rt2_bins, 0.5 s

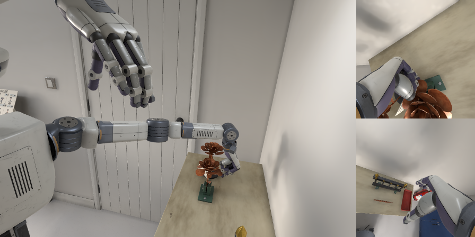R 482 76 1526, 0 0 -100, 100 0 0, 96, tips 15 -12 123, 21 106 124, 4 106 125, -13 107 122, -28 104 102. L 498 695 979, -43 -23 -87, -78 -40 49, 0, tips 21 -44 80, 18 -47 124, 6 -44 74, -10 -40 66, -22 -39 60. Base. Camera 736 -167 1620, -46 80 -38, 86 51 4

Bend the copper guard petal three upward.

0 128 128 128 128 128 128 0 128 128 128 128 128 128 128 128 128 128 128 128 128 128 128 128 128 152 128 129 110 255 128 128 128 128 129 128 128 128 128 128 128 128 128 128 128 128 128 128
